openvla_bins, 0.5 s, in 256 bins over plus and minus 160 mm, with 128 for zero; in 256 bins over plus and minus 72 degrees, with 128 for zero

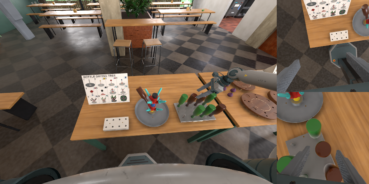R 496 13 760, -36 45 82, 44 -69 58, 72. L -385 -162 259, 0 64 77, 100 -6 4, 128. Base. Camera 819, 0 -64 -77

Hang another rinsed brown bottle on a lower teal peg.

128 131 132 128 128 128 142 128 128 128 128 128 128 255 128 128 128
